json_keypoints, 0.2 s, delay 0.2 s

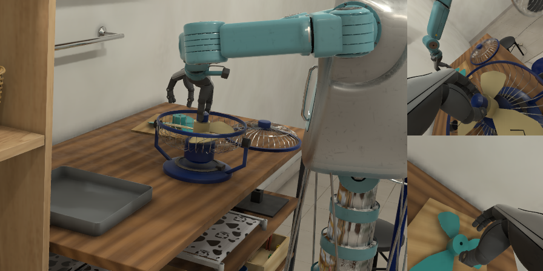R 643 -447 99, 0 0 -100, 94 -35 0, 60, tips 15 9 124, 21 84 126, 4 84 125. L 447 -61 168, 0 1 -100, -10 99 1, 25, tips 15 -27 124, 21 -67 126, 4 -66 125. Base. Camera -67 1688 642, 27 -92 -28, -95 -30 9
{"right": {"points": [643.9, -447.1, 218.5, 606.0, -433.0, 98.7, 681.0, -460.7, 98.3], "thumb": [14.9, 9.4, 124.2], "index": [21.0, 84.5, 125.7], "middle": [4.2, 84.0, 125.2]}, "left": {"points": [446.7, -62.3, 288.3, 444.7, -38.5, 168.6, 449.2, -83.3, 168.1], "thumb": [15.0, -26.7, 124.2], "index": [21.3, -67.3, 125.8], "middle": [3.8, -66.1, 124.8]}, "base": [0.0, 0.0, 0.000]}

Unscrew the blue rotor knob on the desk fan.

{"right": {"points": [643.9, -447.2, 218.7, 606.0, -433.1, 98.8, 681.1, -460.9, 98.5], "thumb": [14.9, 9.5, 124.2], "index": [21.4, 84.7, 125.7], "middle": [4.3, 83.5, 125.2]}, "left": {"points": [447.8, -62.1, 289.4, 436.6, -50.3, 169.5, 458.2, -71.6, 169.2], "thumb": [16.9, -45.4, 118.7], "index": [20.4, -53.2, 122.0], "middle": [4.1, -61.7, 123.4]}, "base": [0.0, 0.1, 0.000]}
